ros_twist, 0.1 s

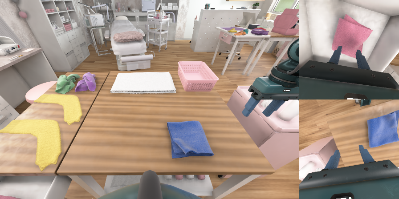R 392 -359 990, 0 0 -100, 1 100 0, 60. L 159 546 751, 0 0 -100, -1 100 0, 45. Base. Head 0 40. Camera 114 0 1279, 77 0 -64, 0 -100 0

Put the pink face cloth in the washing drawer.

right_twist: {linear: {x: 0.000, y: 0.000, z: 0.000}, angular: {x: 0.00, y: 0.00, z: 0.00}}
right_gripper: {position: 0.060}
left_twist: {linear: {x: -0.003, y: 0.024, z: -0.139}, angular: {x: 0.00, y: 0.00, z: 0.00}}
left_gripper: {position: 0.045}
cmd_vel: {linear: {x: 0.000, y: 0.000}, angular: {z: 0.00}}
head: {pan: 0.00, tilt: 0.00}
